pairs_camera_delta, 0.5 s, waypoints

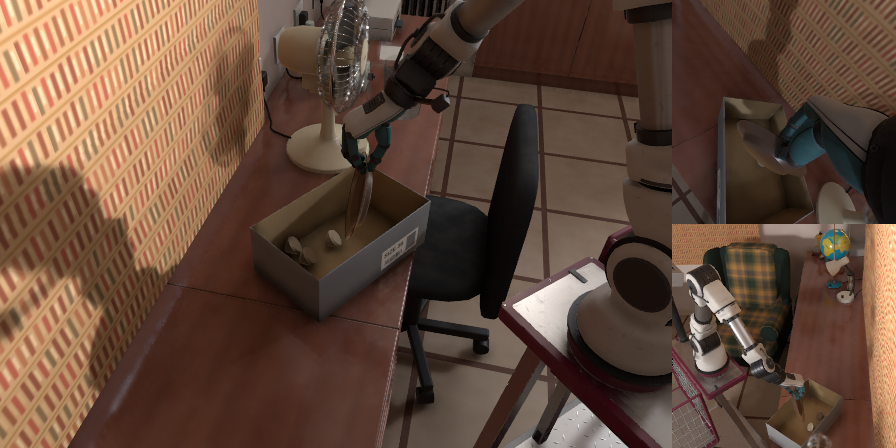R 52 -105 1055, -1 74 67, -99 10 -11, 0, tips 16 37 123, 20 51 124, 6 49 124, -12 48 121. Camera 1585, 1 -74 -67

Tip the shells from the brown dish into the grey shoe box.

position x=-2 y=-2 z=-1 rotation rx=-0.3 ry=+1.5 rz=-1.3 thumb thumb_x=-2 thumb_y=+27 thumb_z=-13 index index_x=-2 index_y=-25 index_z=-15 middle middle_x=-1 middle_y=-11 middle_z=-7 ring ring_x=+1 ring_y=-3 ring_z=-2
